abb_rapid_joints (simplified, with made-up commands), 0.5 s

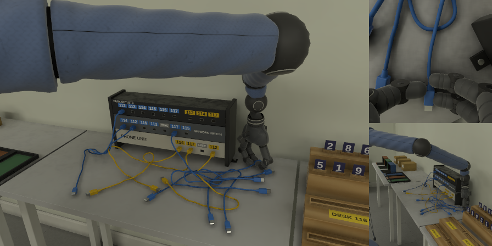R joints 84 53 -109 69 -63 1 59, 854 -613 3, 8 -3 -100, 66 75 3, 5, tips 0 -17 157, 15 7 158, -15 14 160. Torso joints 722. Base. Camera -197 -680 624, 87 29 -39, 30 -95 -4
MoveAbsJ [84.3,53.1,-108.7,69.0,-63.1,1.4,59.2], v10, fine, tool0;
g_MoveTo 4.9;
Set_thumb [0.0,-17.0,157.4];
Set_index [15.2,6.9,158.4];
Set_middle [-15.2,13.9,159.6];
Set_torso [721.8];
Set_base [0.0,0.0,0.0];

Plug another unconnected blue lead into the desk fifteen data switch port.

MoveAbsJ [87.9,54.3,-109.2,71.5,-65.7,1.8,60.1], v100, fine, tool0;
g_MoveTo 0.0;
Set_thumb [0.0,-1.5,148.9];
Set_index [15.2,-5.1,152.5];
Set_middle [-15.2,-0.6,152.6];
